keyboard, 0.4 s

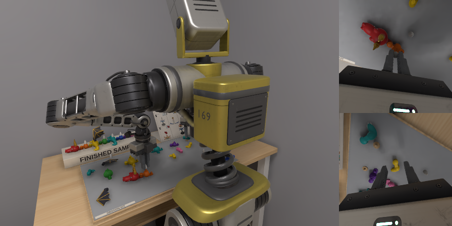R 106 447 1051, 0 100 0, 93 0 -37, 43. L -126 450 755, 0 100 0, 70 0 72, 11. Base. Camera 516, -1 27 96, 100 4 0

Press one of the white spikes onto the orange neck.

L> d1 f10 w2 x11
